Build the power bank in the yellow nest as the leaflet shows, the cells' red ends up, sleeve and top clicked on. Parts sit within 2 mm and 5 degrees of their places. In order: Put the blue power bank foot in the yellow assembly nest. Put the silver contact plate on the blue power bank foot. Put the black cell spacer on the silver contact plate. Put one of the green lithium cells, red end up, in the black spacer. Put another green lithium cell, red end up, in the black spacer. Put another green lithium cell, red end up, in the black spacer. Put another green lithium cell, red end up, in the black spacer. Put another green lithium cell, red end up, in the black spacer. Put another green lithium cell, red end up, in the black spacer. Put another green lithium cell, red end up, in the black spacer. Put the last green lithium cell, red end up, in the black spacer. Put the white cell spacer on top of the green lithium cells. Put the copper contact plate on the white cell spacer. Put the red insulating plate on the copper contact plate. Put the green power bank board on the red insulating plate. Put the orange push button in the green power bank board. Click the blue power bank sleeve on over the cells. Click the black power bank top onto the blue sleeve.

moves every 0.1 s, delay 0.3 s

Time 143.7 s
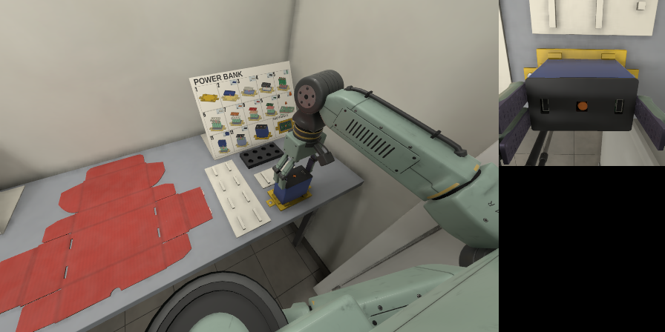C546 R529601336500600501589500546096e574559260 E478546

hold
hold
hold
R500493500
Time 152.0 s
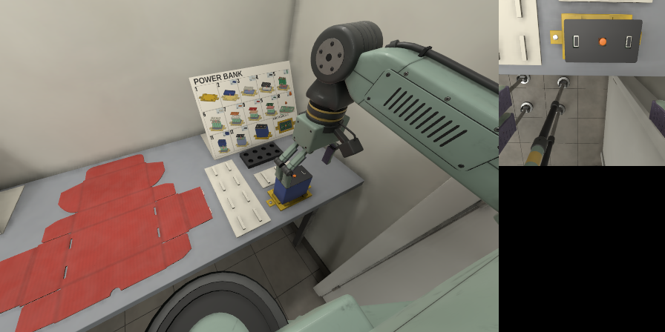C546 R528581322500600500589500546120e571546247 E478546

done
